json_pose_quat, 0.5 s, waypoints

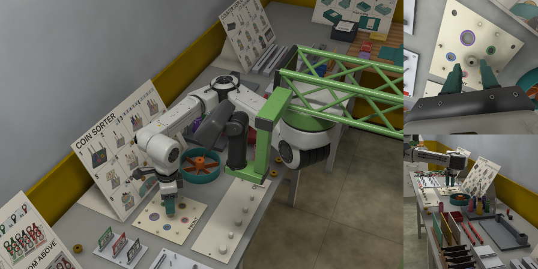R 686 133 57, 0 0 -100, 60 -80 0, 39. Base. Camera 148 942 1098, 36 -70 -62, -89 -45 -1
{"arm": {"position": [0.686, 0.133, 0.057], "rotation": [0.001, 0.948, 0.319, -0.002], "gripper": 0.039}, "base": [0.000, 0.000, 0.000]}

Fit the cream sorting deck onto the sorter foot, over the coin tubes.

{"arm": {"position": [0.685, 0.130, 0.021]}}
